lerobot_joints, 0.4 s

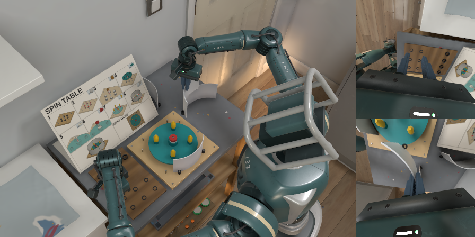R joints 113 40 -105 88 -72 91 -56, 504 -212 194, -1 0 -100, 98 20 -1, 3. L joints 104 59 -94 102 99 -96 -63, 453 293 167, 0 1 -100, 96 -29 0, 31. Torso joints 344. Base. Camera 12 646 1282, 31 -52 -80, -84 -54 2
{"right_j1.pos": 113.2, "right_j2.pos": 39.8, "right_j3.pos": -105.4, "right_j4.pos": 87.8, "right_j5.pos": -72.1, "right_j6.pos": 91.1, "right_j7.pos": -56.1, "right_grip.pos": 3, "left_j1.pos": 104.1, "left_j2.pos": 58.7, "left_j3.pos": -94.4, "left_j4.pos": 102.1, "left_j5.pos": 98.5, "left_j6.pos": -96.1, "left_j7.pos": -63.2, "left_grip.pos": 28, "t1.pos": 343.9, "forward.pos": 0.0, "left.pos": 0.0, "turn_left.pos": 0.0}

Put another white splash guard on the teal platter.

{"right_j1.pos": 109.9, "right_j2.pos": 24.4, "right_j3.pos": -103.3, "right_j4.pos": 73.9, "right_j5.pos": -71.3, "right_j6.pos": 90.6, "right_j7.pos": -73.7, "right_grip.pos": 0, "left_j1.pos": 104.2, "left_j2.pos": 58.7, "left_j3.pos": -94.4, "left_j4.pos": 102.1, "left_j5.pos": 98.6, "left_j6.pos": -96.2, "left_j7.pos": -63.3, "left_grip.pos": 28, "t1.pos": 343.0, "forward.pos": -0.2, "left.pos": 0.2, "turn_left.pos": 0.0}
